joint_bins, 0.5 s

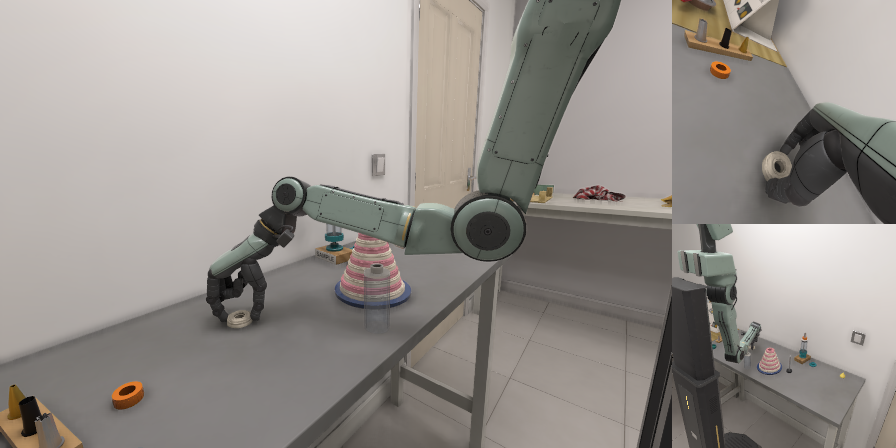R joints -22 7 96 17 -68 -27, 543 269 23, 1 1 -100, 67 74 2, 27, tips 20 22 149, 20 83 150, 8 53 81, -13 50 72. Torso joints 759. Camera -10 541 329, 68 -70 -22, -72 -70 -3

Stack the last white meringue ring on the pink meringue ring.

139 120 165 128 99 132 26 128 128 128 128 128 128 128 128 128 128 128 128 128
